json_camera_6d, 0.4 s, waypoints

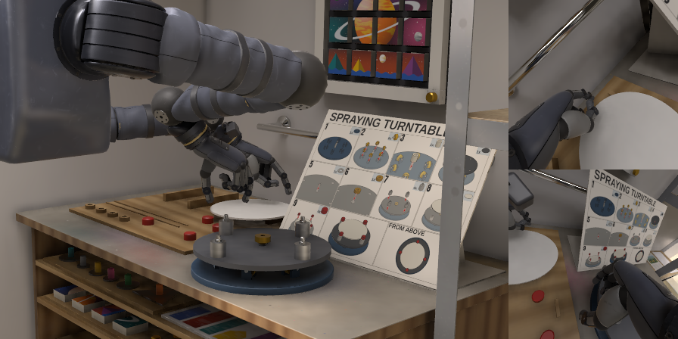R -52 54 1635, 0 92 39, 100 -1 2, 36, tips 15 12 124, 15 81 125, 6 44 74, -10 40 66, -21 39 59. L 15 57 1895, 8 98 18, -92 14 -36, 0, tips 33 -78 94, 29 -110 121, 5 -40 64, -10 -37 58, -22 -37 55. Base. Camera 461, 1 -98 -18
{"right": {"position": [-0.052, 0.054, 1.635], "rotation": [-0.022, -0.390, 0.921, 1.000, -0.010, 0.020], "gripper": 0.036, "thumb": [0.015, 0.012, 0.124], "index": [0.015, 0.081, 0.125], "middle": [0.006, 0.044, 0.074], "ring": [-0.010, 0.040, 0.066], "little": [-0.021, 0.039, 0.059]}, "left": {"position": [0.015, 0.057, 1.895], "rotation": [0.377, 0.135, -0.916, -0.922, 0.145, -0.358], "gripper": 0.000, "thumb": [0.033, -0.078, 0.094], "index": [0.029, -0.110, 0.121], "middle": [0.005, -0.040, 0.064], "ring": [-0.010, -0.037, 0.058], "little": [-0.022, -0.037, 0.055]}, "base": [0.000, 0.000, 0.000]}

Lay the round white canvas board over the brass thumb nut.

{"right": {"position": [-0.029, 0.062, 1.681], "rotation": [-0.022, -0.389, 0.921, 1.000, -0.010, 0.020], "gripper": 0.036, "thumb": [0.014, 0.012, 0.124], "index": [0.015, 0.082, 0.125], "middle": [0.006, 0.044, 0.074], "ring": [-0.010, 0.040, 0.066], "little": [-0.021, 0.039, 0.060]}, "left": {"position": [-0.023, 0.039, 1.948], "rotation": [0.382, -0.024, -0.924, -0.922, 0.056, -0.383], "gripper": 0.000, "thumb": [0.032, -0.079, 0.094], "index": [0.029, -0.110, 0.121], "middle": [0.005, -0.040, 0.064], "ring": [-0.010, -0.037, 0.059], "little": [-0.022, -0.037, 0.055]}, "base": [0.000, 0.000, 0.000]}
